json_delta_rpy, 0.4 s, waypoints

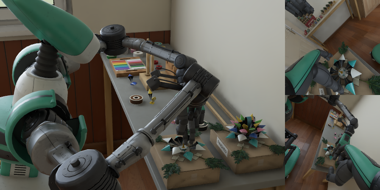R 415 -229 254, -8 8 -99, 25 97 6, 13, tips 17 27 106, 17 66 108, 6 44 74, -10 40 66, -22 39 59. L 502 -49 132, 1 -1 -100, 16 99 -1, 96, tips 15 12 123, 23 -105 125, 4 -100 126, -10 -40 66, -21 -39 59. Base. Camera 99 -1099 774, 22 88 -42, 97 -24 0

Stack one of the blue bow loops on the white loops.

{"right": {"position": {"x": -0.1, "y": 0.2, "z": 0.0}, "rotation": {"roll": 0.0, "pitch": -0.2, "yaw": 0.0}, "thumb": {"thumb_x": 0.0, "thumb_y": 0.5, "thumb_z": 0.1}, "index": {"index_x": -0.1, "index_y": -0.1, "index_z": -0.1}, "middle": {"middle_x": -0.1, "middle_y": 0.1, "middle_z": 0.2}, "ring": {"ring_x": 0.0, "ring_y": -0.1, "ring_z": 0.0}, "little": {"little_x": 0.2, "little_y": 0.0, "little_z": 0.0}}, "left": {"position": {"x": -0.8, "y": 23.4, "z": 1.7}, "rotation": {"roll": -0.2, "pitch": 0.0, "yaw": 0.2}, "grip": 0.85, "thumb": {"thumb_x": -0.2, "thumb_y": -11.0, "thumb_z": 1.0}, "index": {"index_x": 0.6, "index_y": 10.9, "index_z": 0.8}, "middle": {"middle_x": 1.4, "middle_y": 7.5, "middle_z": -0.2}, "little": {"little_x": 0.2, "little_y": 0.0, "little_z": 0.2}}, "base": {"forward": 0.0, "left": 0.1, "turn_left": 0.0}}
